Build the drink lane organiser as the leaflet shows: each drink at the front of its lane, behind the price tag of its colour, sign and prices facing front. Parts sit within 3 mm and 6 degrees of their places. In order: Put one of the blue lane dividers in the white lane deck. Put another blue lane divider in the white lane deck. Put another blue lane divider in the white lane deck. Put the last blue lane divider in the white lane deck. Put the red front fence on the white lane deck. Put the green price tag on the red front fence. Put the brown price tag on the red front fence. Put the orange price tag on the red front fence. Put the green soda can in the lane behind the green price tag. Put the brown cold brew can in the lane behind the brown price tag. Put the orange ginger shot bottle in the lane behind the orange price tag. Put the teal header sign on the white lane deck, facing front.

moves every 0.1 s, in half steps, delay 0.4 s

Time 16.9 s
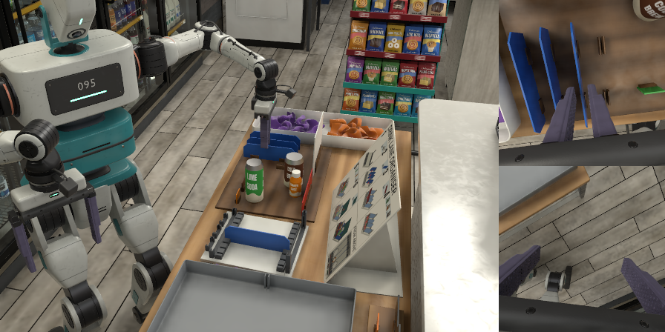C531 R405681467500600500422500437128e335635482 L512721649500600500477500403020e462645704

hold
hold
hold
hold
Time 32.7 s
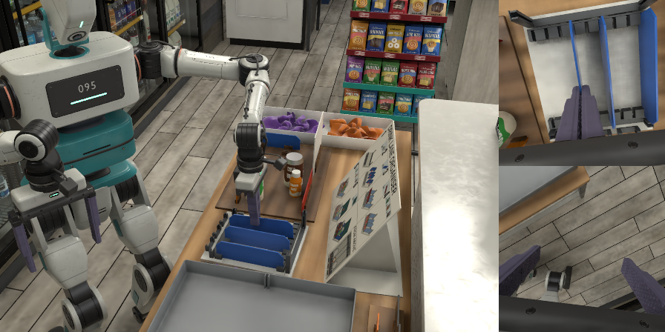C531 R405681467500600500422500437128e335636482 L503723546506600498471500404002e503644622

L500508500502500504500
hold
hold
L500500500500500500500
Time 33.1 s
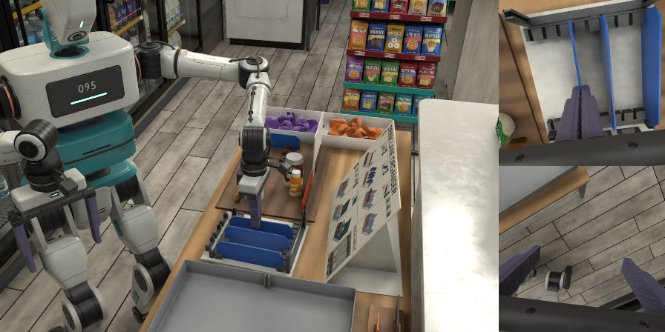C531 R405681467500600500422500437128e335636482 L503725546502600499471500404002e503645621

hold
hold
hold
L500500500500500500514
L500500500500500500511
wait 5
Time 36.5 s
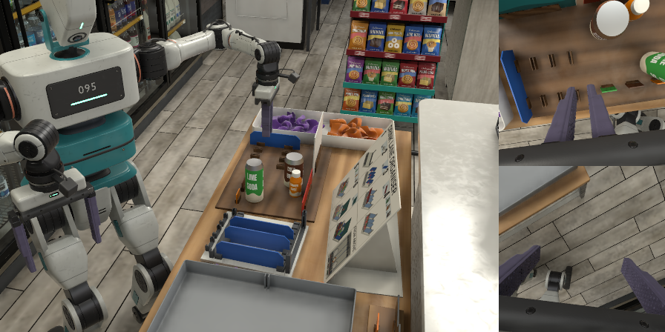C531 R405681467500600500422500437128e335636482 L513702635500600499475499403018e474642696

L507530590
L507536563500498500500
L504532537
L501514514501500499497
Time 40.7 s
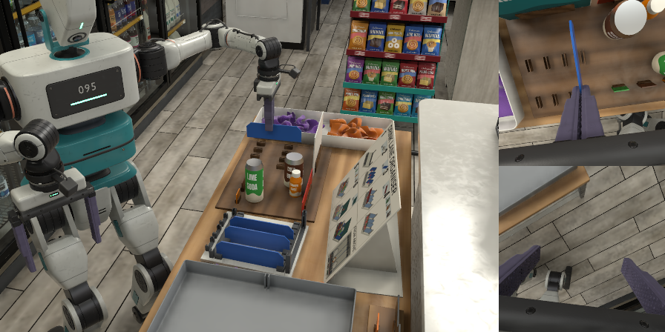C531 R405681467500600500422500437128e335636482 L515699636502600500475501403002e472642698

L493472393e556478416
L493480390499502499500e550476410
L493496390498502496500
L493508393
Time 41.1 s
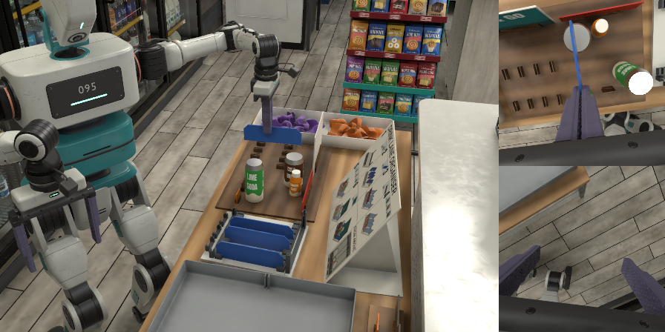C531 R405681467500600500422500437128e335636482 L513690616503600500474501403002e487640683

L493530398
L495548405499502499500
L494566421497502497500
L496578436
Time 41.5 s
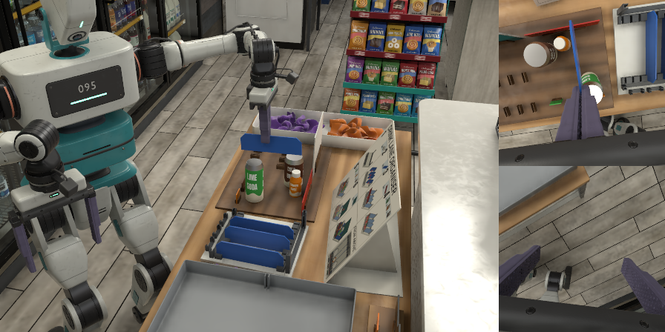C531 R405681467500600500422500437128e335636482 L511685589505600499473501404002e499635663

L498586458e504522466
L500588473e505522477
L500582489
L499568499
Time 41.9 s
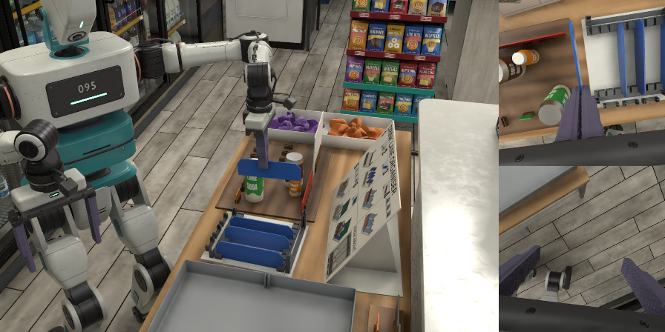C531 R405681467500600500422500437128e335636482 L509693571506600499472501404002e503635644

L500538503
hold
hold
hold
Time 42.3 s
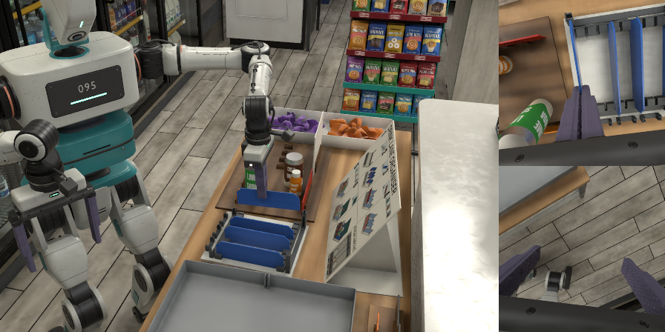C531 R405681467500600500422500437128e335636482 L508713562506600498472500404002e504641638

L500502500500502500500
L501508499
L501512499
L500512500
L500510500
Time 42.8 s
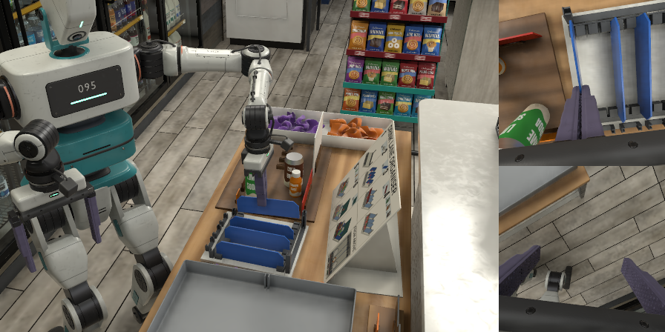C531 R405681467500600500422500437128e335636482 L508718562506600498472500404002e504643638

L499510501
L497510503
L499508501501500501500
L500508500502500504500
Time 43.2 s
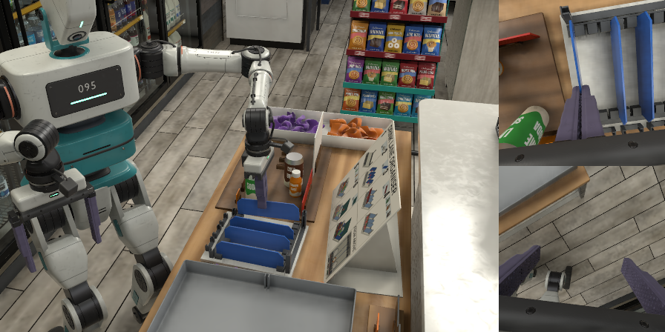C531 R405681467500600500422500437128e335636482 L508720562506600498471500404002e504643638

L501510499503500506500
L501510499503500506500
L501508499503502506500
L501508499500500506500
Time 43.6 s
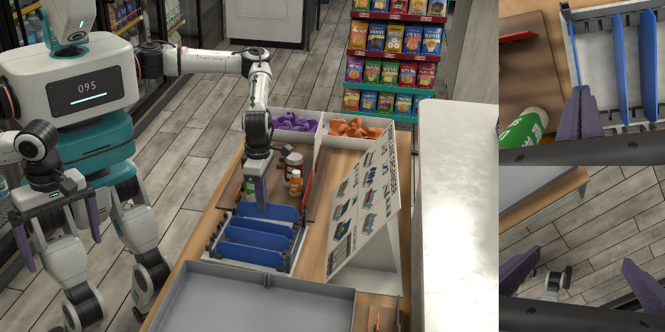C531 R405681467500600500422500437128e335636482 L508722562506600498471500404002e504644638

L500508500500500503500
L500504500
hold
hold
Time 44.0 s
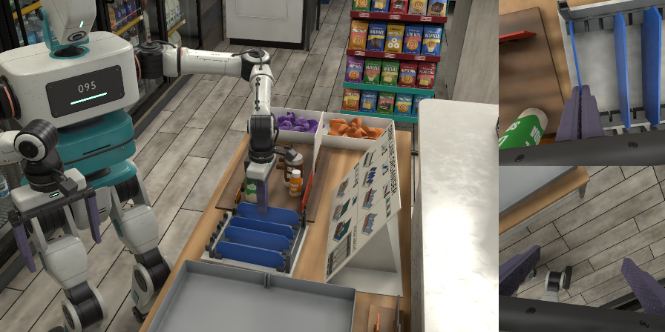C531 R405681467500600500422500437128e335636482 L508724562501600500471501404002e504645636

L500504500500500500515
L500504500500500500511
hold
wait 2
L501500501
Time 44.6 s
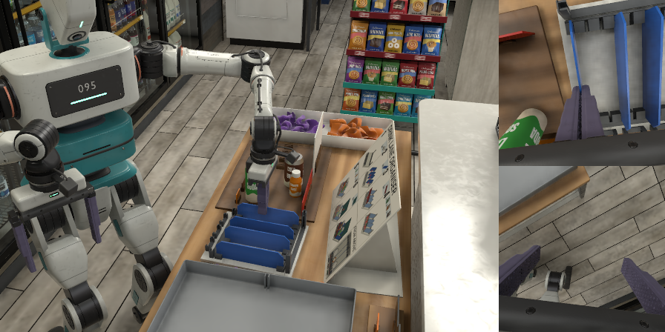C531 R405681467500600500422500437128e335636482 L508725562499600501471501404002e504646635

L501488501
L501460501499502499500
L506440503499508499500
L514446508500520500504
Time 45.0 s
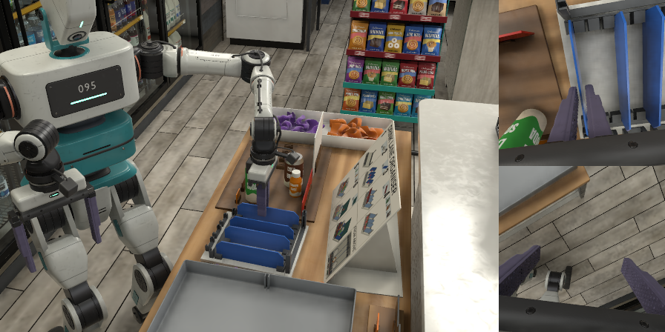C531 R405681467500600500422500437128e335636482 L508726562500600501471501404013e504646635

L522464515501532501500
L528482520501536501500
L528492520500536500500e499490518
L526498519500536500500
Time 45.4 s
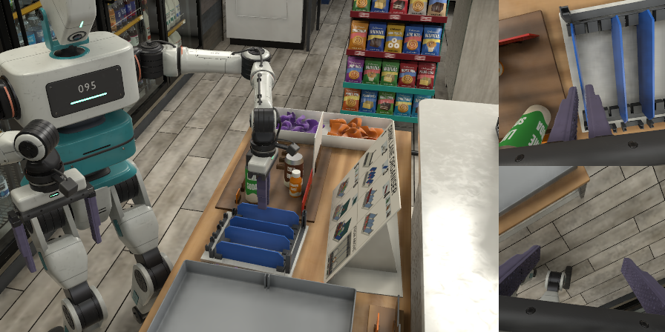C531 R405681467500600500422500437128e335636482 L509718562500600500468500405013e504643637

L528498517500536500500
L528500517500538500500
L526500519500538500500
L526500519500536500500
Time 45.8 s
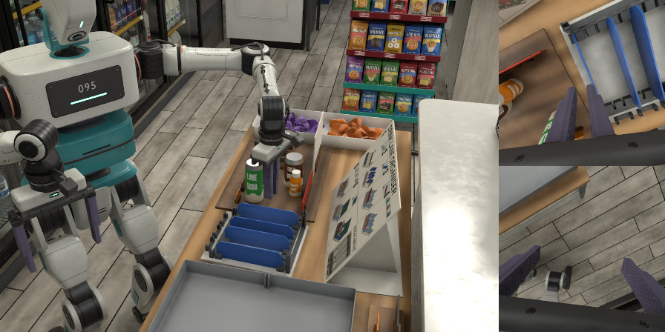C531 R405681467500600500422500437128e335636482 L514713566500600500445500416017e504641640

L528498517500536500500
L529498519501536499500
L526500519501538499504
L526500519500538500500
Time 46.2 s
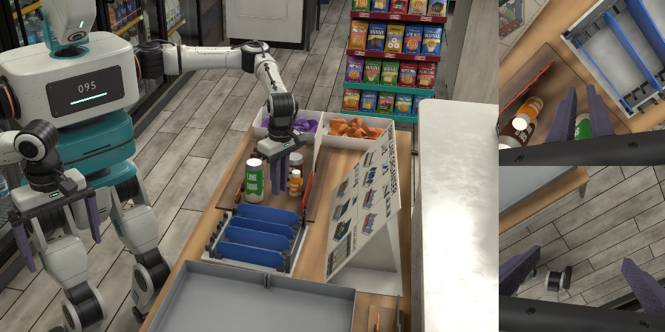C531 R405681467500600500422500437128e335636482 L521713570500600500424500435017e504641643

L526498519500536500500
L529498519500536500500
L528498517500536500500e500492506
L526498519500536500500
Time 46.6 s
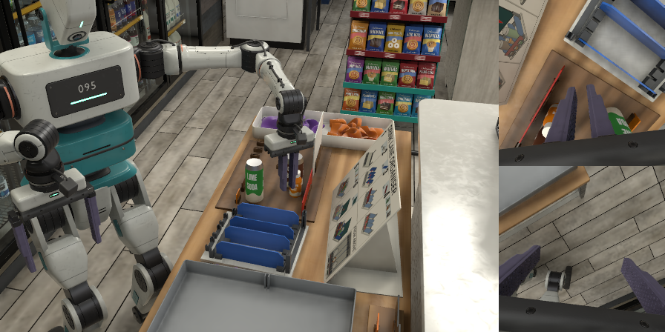C531 R405681467500600500422500437128e335636482 L527712574500600500409500459017e503641645

L526498519500538500500
L526500519500538500500
L526506516500534500503
L522518515501528499500
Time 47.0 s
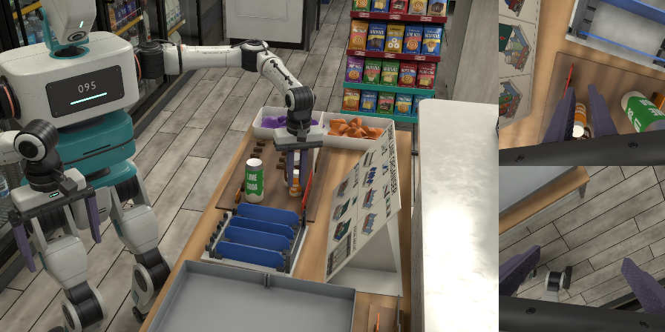C531 R405681467500600500422500437128e335636482 L532712577500600500401500483021e503641646

L515524511501522499500
L509514505
L504502501499502499496
L500500500
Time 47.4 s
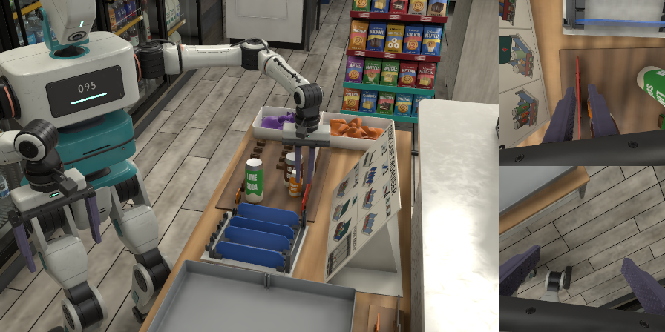C531 R405681467500600500422500437128e335636482 L538712581499600500401499511021e503641647

hold
L500500500500500500506
hold
hold
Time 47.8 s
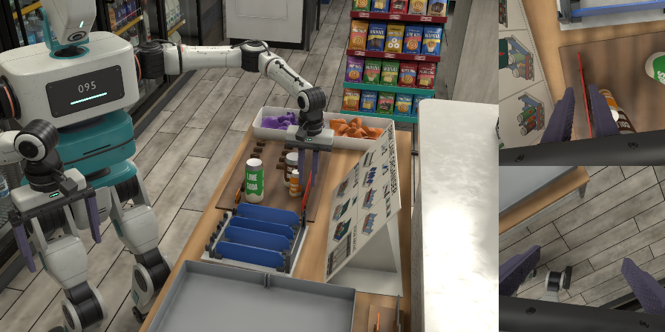C531 R405681467500600500422500437128e335636482 L541715583500600500403500524024e503642647

hold
L496526499
L494552497
L496560499
L500550500
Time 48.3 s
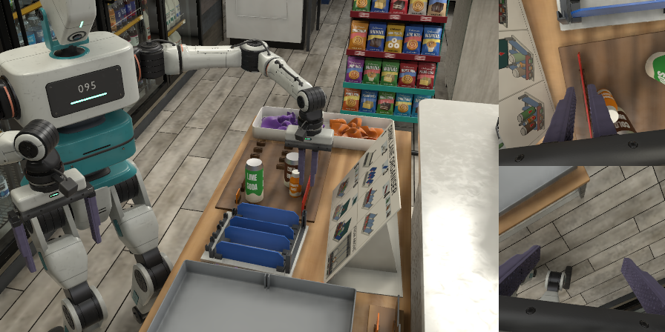C531 R405681467500600500422500437128e335636482 L541715583500600500403500524020e503642648

L500528500
L500508500
hold
L500500500500500500480
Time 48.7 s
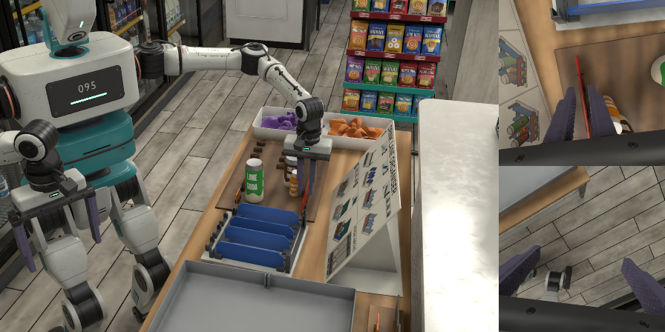C531 R405681467500600500422500437128e335636482 L540724583500600500403500524020e503645647

hold
hold
hold
hold
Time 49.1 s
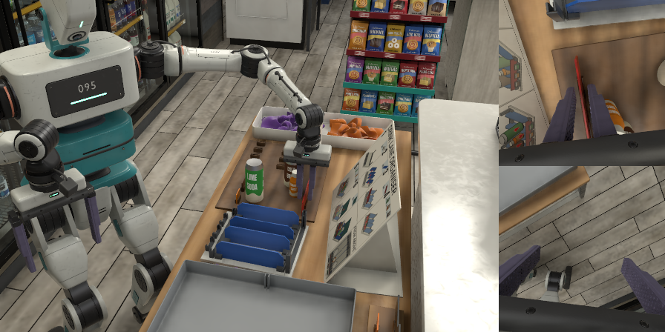C531 R405681467500600500422500437128e335636482 L540728583500600500403500524020e503646647

hold
L500474500
L500446500
L499430499e502472504
L499428499
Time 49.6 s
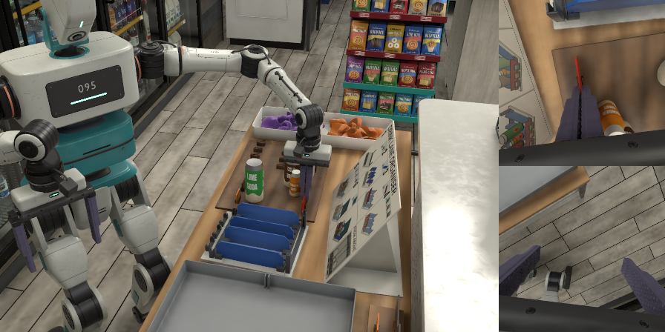C531 R405681467500600500422500437128e335636482 L540728583500600500403500524002e503646647

L497426492
L492426479
L484438453
L474458430
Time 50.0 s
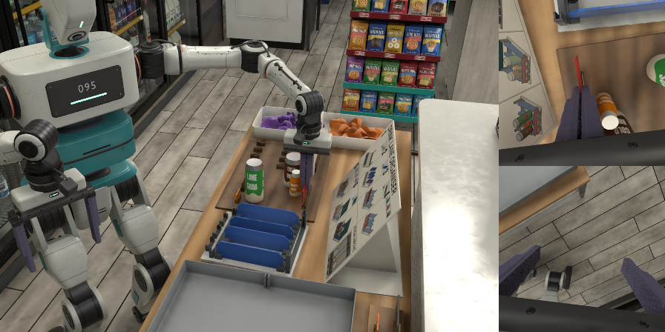C531 R405681467500600500422500437128e335636482 L540716582500600500403501524002e503642648

L461482418499502501500
L448502414e502492442
L434510421497502500500e501498452
L422510431e498502463
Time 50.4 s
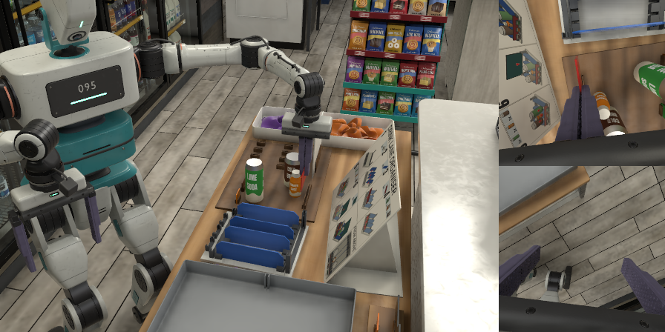C531 R405681468500600500422500437128e335636482 L538703577500600500403500524002e503638644

L413512441497502500500
L409514449
L406512454497502503500
L403512460497502503500
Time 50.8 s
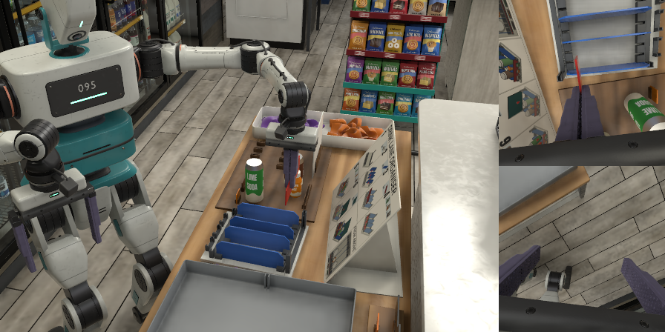C531 R405680467500600500422500437128e335636482 L524701558500600499403500525002e504637632

L402510462499502501500e494500465
L403512460499502501500e493500458
L411524464499502501500e491508456
L422536469499502501500e490516461
